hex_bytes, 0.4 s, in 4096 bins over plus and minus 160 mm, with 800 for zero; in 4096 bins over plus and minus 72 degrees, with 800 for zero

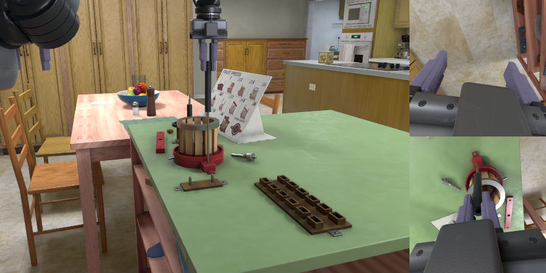R 9 75 993, 0 100 -1, -98 0 -19, 16. L -545 82 1132, 0 100 0, 98 0 -20, 94. Base. Camera 380, 0 27 96, 100 0 0

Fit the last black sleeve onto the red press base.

7FE7FF913800800800FFF800800800800800800000800800800
